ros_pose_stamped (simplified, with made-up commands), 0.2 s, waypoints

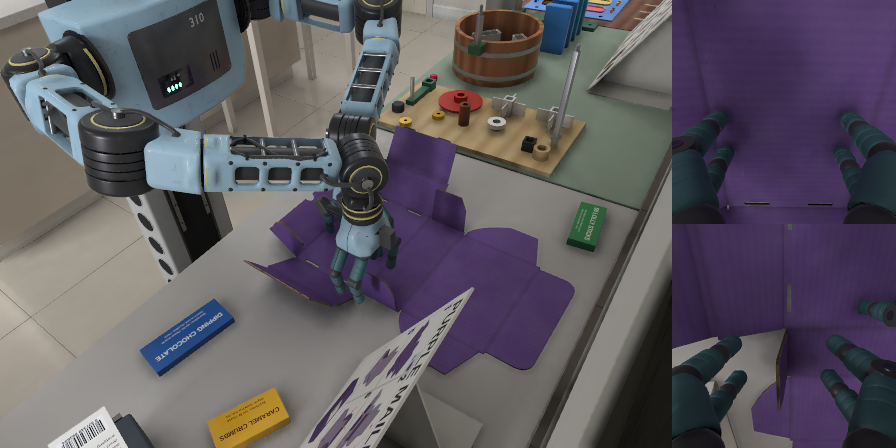R 563 -79 862, 0 0 -100, 1 100 0, 74, tips 18 -45 131, 19 45 131, -19 44 131, -19 -44 131. L 465 33 816, 0 0 -100, 100 -1 0, 98, tips 19 57 131, 19 -57 131, -19 -57 131, -19 57 131. Base. Camera 903 -520 1486, -49 55 -67, 79 61 -8
right_pose: {position: {x: 0.5627, y: -0.0790, z: 0.8619}, orientation: {x: -0.006, y: -1.000, z: 0.000, w: 0.002}}
right_gripper: {position: 0.0736}
right_thumb: {thumb_x: 0.0184, thumb_y: -0.0448, thumb_z: 0.1312}
right_index: {index_x: 0.0186, index_y: 0.0450, index_z: 0.1309}
right_middle: {middle_x: -0.0186, middle_y: 0.0440, middle_z: 0.1314}
right_ring: {ring_x: -0.0186, ring_y: -0.0443, ring_z: 0.1308}
left_pose: {position: {x: 0.4652, y: 0.0332, z: 0.8156}, orientation: {x: 0.711, y: 0.704, z: -0.001, w: 0.001}}
left_gripper: {position: 0.0979}
left_thumb: {thumb_x: 0.0187, thumb_y: 0.0573, thumb_z: 0.1311}
left_index: {index_x: 0.0186, index_y: -0.0568, index_z: 0.1312}
left_middle: {middle_x: -0.0186, middle_y: -0.0567, middle_z: 0.1311}
left_ring: {ring_x: -0.0186, ring_y: 0.0572, ring_z: 0.1312}
base: {forward: 0.0000, left: 0.0000, turn_left: 0.000}

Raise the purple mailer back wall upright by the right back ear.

right_pose: {position: {x: 0.5629, y: -0.0791, z: 0.8613}, orientation: {x: -0.006, y: -1.000, z: 0.001, w: 0.002}}
right_gripper: {position: 0.0730}
right_thumb: {thumb_x: 0.0184, thumb_y: -0.0451, thumb_z: 0.1313}
right_index: {index_x: 0.0186, index_y: 0.0450, index_z: 0.1311}
right_middle: {middle_x: -0.0186, middle_y: 0.0438, middle_z: 0.1315}
right_ring: {ring_x: -0.0186, ring_y: -0.0453, ring_z: 0.1312}
left_pose: {position: {x: 0.4641, y: 0.0336, z: 0.8035}, orientation: {x: 0.710, y: 0.704, z: -0.002, w: 0.000}}
left_thumb: {thumb_x: 0.0186, thumb_y: 0.0560, thumb_z: 0.1311}
left_index: {index_x: 0.0186, index_y: -0.0561, index_z: 0.1313}
left_ring: {ring_x: -0.0186, ring_y: 0.0574, ring_z: 0.1311}
base: {forward: -0.0002, left: 0.0001, turn_left: 0.000}
